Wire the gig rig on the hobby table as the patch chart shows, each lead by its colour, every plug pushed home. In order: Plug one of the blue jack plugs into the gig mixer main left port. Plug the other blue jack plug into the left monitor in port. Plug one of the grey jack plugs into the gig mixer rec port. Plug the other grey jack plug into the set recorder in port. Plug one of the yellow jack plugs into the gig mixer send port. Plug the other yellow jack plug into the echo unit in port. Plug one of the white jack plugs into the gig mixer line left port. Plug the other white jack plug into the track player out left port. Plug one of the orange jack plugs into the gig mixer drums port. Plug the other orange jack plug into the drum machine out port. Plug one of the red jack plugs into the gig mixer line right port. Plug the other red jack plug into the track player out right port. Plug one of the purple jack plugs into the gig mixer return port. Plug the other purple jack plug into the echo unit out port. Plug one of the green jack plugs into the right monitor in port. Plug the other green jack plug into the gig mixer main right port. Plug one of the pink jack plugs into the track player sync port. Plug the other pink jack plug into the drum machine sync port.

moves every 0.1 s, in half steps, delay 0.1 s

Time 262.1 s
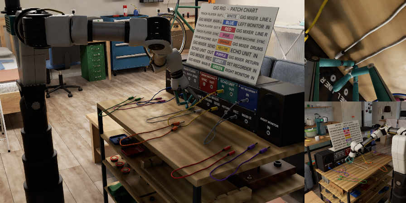C518 R541645648528594518420513559028t500490674i462478623m495505672e503537554

R484478495
R475464490m501496499
R463454499502502499500e502470481
R455454516502504499500
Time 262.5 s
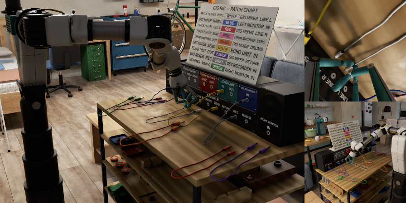C518 R538640648528594518420512559028t500490675i462478623m494504673e503535552

R456462545502508499500m502497498
R463474573502512499500
R481484582502512499500
R499494572502510499500
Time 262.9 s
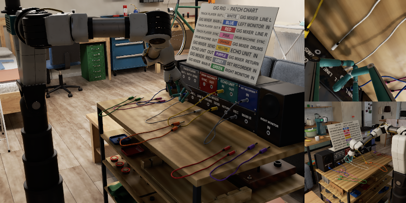C518 R533636656529594517424512563028t500490675i462478623m494505673e502533559

R509502549
R515504529502504499500
R512502514
R506500508
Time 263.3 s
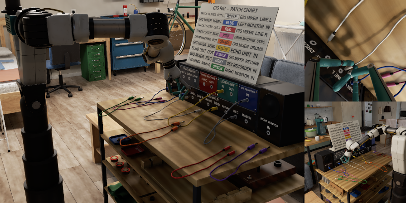C518 R535637663530594517426512566028t500490675i462478623m494505673e501535565

hold
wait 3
R497498499499500498500
hold
hold
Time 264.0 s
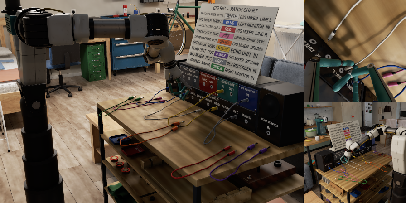C518 R536637663531594517426512566028t500490675i462478623m494505673e501535566

hold
R501496502498498501500
R504498503496494505500
R509498504494492505500
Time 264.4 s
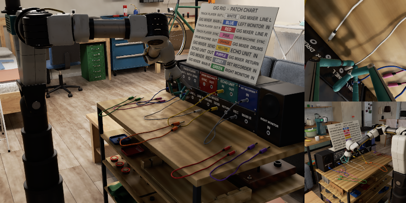C518 R536637663529594516424512564028t500490675i462478623m494505673e501535566

R511498503492492506500
R511498503493494504500
R509498504e496496518
R507498505498498501500
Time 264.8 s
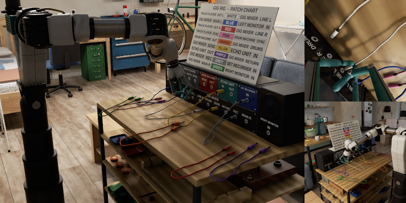C518 R538637664527595514422513561028t500490675i462478623m494505673e500535569

R507498505
R507496505
hold
R502496504
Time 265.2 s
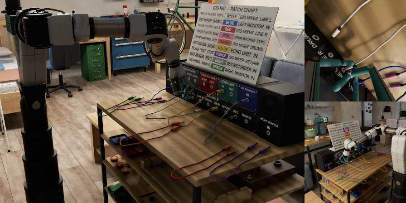C518 R539637664526595514422512561028t500490675i462478623m495506672e500534570

hold
hold
hold
hold
hold
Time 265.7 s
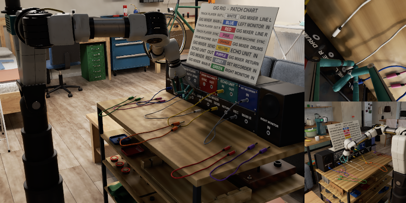C518 R539637664526595514422512561028t500491674i462478623m495505672e500534570

R498498501504500491500
R498498501509498482500
R500498500512498471500
R497500499516498465500
R497502499518498461500
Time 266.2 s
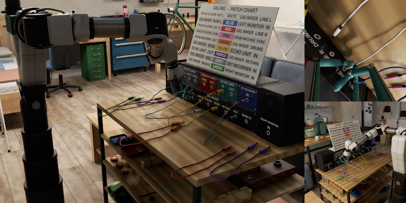C518 R540637664538590519423519561028t500491674i462478623m495506672e501535566

R496502502520498460500
R496500502522498460500
R496500502522498460500
R498500501522498460500
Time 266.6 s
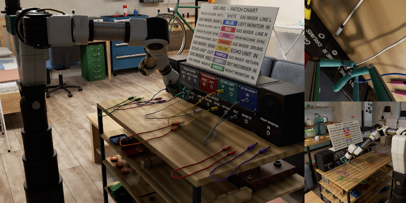C518 R541637665554579528427527563028t500491674i462478623m495506672e501542561

R497500504522498460500e495554478
R499500503522498460500
R499500503522498460500
R499500503522500464500
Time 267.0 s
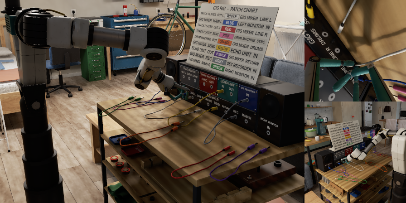C518 R542636665569562537434535566028t500490674i462478623m495506672e500551558

R499500503518500469500
R499498503511500478500
hold
hold
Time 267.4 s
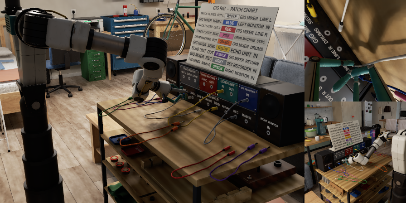C518 R542635666578547542439539569028t500490674i462478623m495506672e499557558

hold
R498498501502500499500
hold
hold
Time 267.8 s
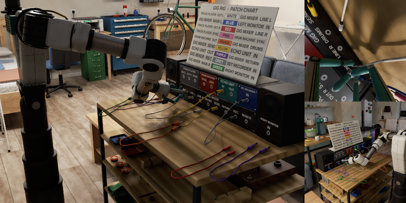C518 R542635666578546542440539570028t500490674i462478623m495506672e499557558

hold
hold
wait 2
Rt500503503m503495502
hold
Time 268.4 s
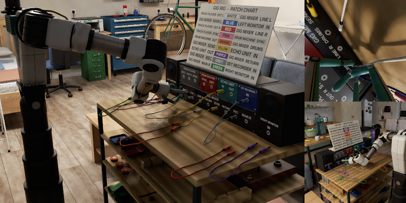C518 R542635666578545542440539570028t500490675i462478623m496506673e499557558

hold
Rt500503499m502494498
Rt500504499
hold
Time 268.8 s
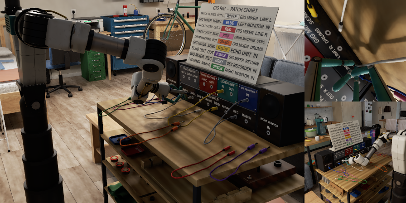C518 R542635666578545542440539570027t500491677i462478623m496506675e499558558

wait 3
R504498503
R507498505
R510498506
R509496509
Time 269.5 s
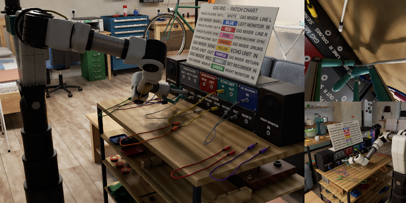C518 R543635666578545542440539570027t500491678i462478623m496507675e499558558

R512496510
R516496510
R519496511
R519496511
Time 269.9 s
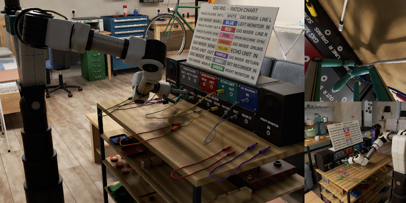C518 R544635666578545542440539570027t500492676i462478623m497508675e499558558

R520496512t500502501
R515498512e501492506
R514496511
hold
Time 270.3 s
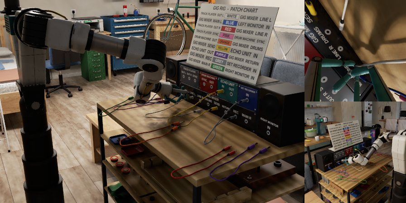C518 R545635667578545542440539570027t500493676i462478623m497508674e499557559

R509496509
R504496507498500501500
R500496504496500506500
R497496504491500513500
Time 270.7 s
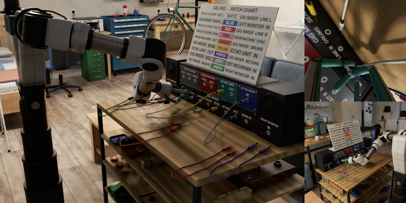C518 R545635667578546542440539570027t500493676i462478623m497508674e499557559

R497496504486500525500
R499496503481498532500
R499494503480498540500
R500494504479500542500e510430515
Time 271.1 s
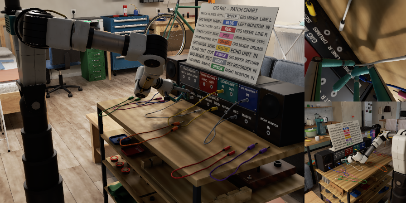C518 R544636666570561537434535566027t500492677i462478623m496507675e501550559

R500494504477500543500
R498496505477500543500
R498496505478498540500t500502500
R497496504481498537500
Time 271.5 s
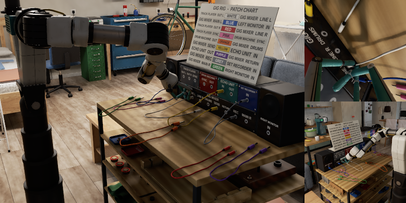C518 R543637666556577530428528563027t500492678i462478623m496507675e501539563

R497496504487500527500
R497496504492500515500
hold
hold
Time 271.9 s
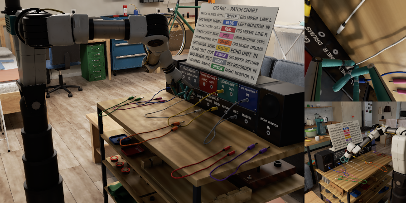C518 R542637666544586524424522561027t500491678i462478623m496506676e501535565

hold
hold
R496498502t500504490i536521542m501495490
Rt500497490i541523543m496497489
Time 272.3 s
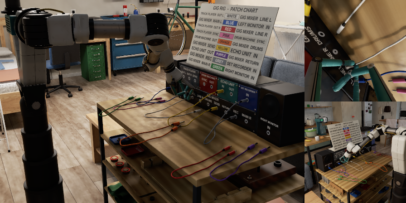C518 R542637666544587524424522561027t500491678i463479624m496506675e501535566

R496498502499500503500t500492488i543525533m491500488
R495494498t500493491i527516511m491500492
R495492498497500504500t500497498i514509505m496501500
R492492497497500504500t500501503i508505503m500502505
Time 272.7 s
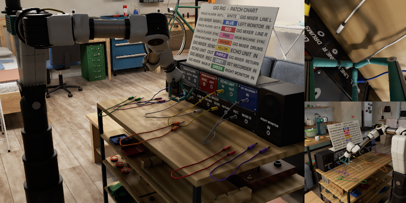C518 R542637666543587523424521561015t500484663i510506666m487506662e501535566

R486486494496500506500
R477478489495500507500
R466466481496500509500i501500500
R456456475496500509500i498499499e504462478
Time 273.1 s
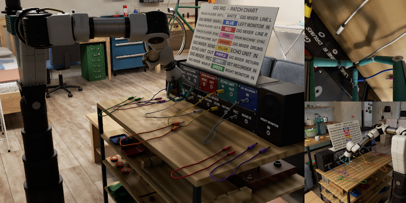C518 R540635664540589522423520560018t500485667i515509668m488507667e501532565

R453440465496500509500i497498499e505450466
R454426458496500509500
R463412445496500509500
R474406437496498509500
